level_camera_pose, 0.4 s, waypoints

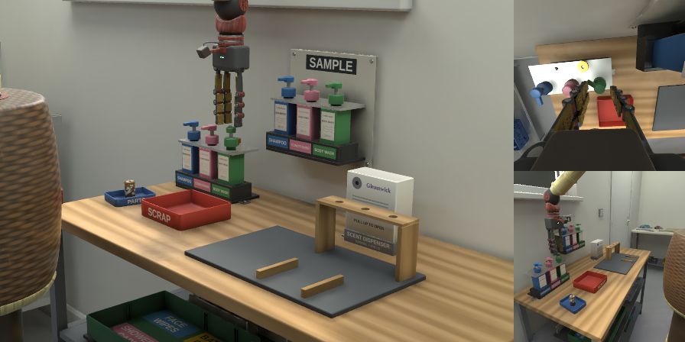R -63 306 1835, 0 100 0, 64 0 -77, 46. Base. Camera 517, 0 23 97, 100 -1 0
R484576709500600500564500423046 B500500500

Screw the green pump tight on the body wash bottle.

R485577709500600501598500482046
